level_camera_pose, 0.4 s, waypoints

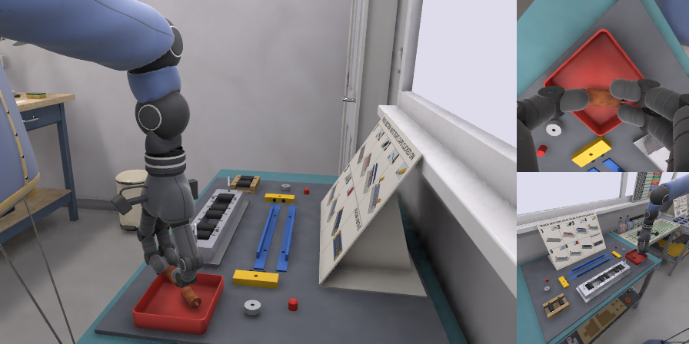R -137 362 589, 0 100 0, -60 0 80, 26, tips 0 -26 159, 15 16 159, -15 27 161. Base. Camera 442, 0 30 95, 100 -1 0
R466590397500600500440500580026t500500500i500500500m500500500 B500500500

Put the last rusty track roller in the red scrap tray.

R466594396500600500440500580010t500505498i500500499m500491497
